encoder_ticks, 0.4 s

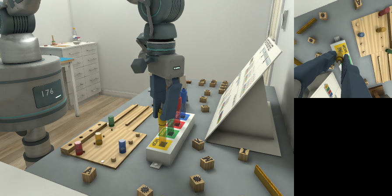R joints 13 61 58 0 61 -67, 735 -157 119, -1 1 -100, -82 58 1, 20. Torso joints 250. Base. Camera 915 -613 336, -40 85 -34, 91 42 -2
2192,2743,2710,2051,2745,1281,20,250,0,0,2048

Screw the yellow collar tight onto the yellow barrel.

2191,2750,2695,2063,2749,1739,14,250,0,0,2048
